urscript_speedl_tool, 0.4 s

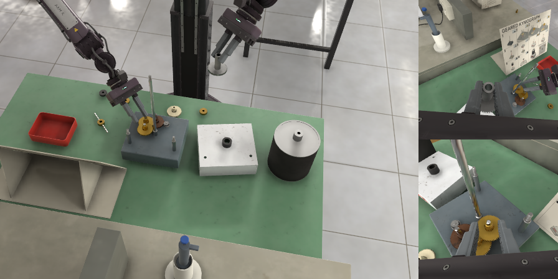R -193 1134 940, 54 64 -55, -71 0 -70, 30. L 59 817 900, -55 64 -53, -69 0 72, 17. Base. Camera 2025, 3 80 60, 100 -4 0

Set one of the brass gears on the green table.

speedl(in_tool([-0.003, 0.000, 0.022, 0.00, 0.00, 0.00]), a=5) # right
rq_move(186) # right
speedl(in_tool([0.001, 0.001, 0.000, 0.00, 0.00, 0.00]), a=5) # left
rq_move(255) # left
set_base([0.000, 0.000, 0.000])
